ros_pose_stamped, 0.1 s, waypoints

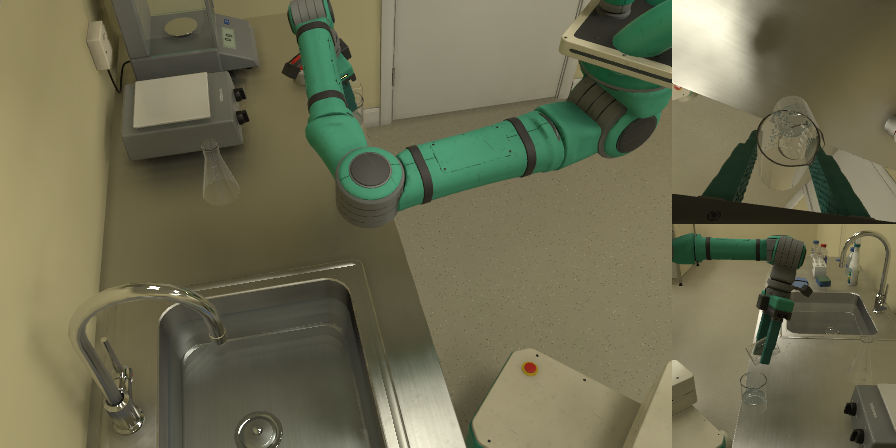R 610 8 1052, 2 -37 -93, 91 -39 17, 54. Camera -89 969 1966, 41 -53 -75, -82 -57 -4
pose: {position: {x: 0.6101, y: 0.0077, z: 1.0522}, orientation: {x: 0.828, y: 0.529, z: -0.091, w: 0.163}}
gripper: {position: 0.0544}

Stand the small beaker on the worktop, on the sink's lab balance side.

pose: {position: {x: 0.6027, y: 0.0733, z: 1.0511}, orientation: {x: 0.853, y: 0.519, z: 0.036, w: 0.035}}
gripper: {position: 0.0444}
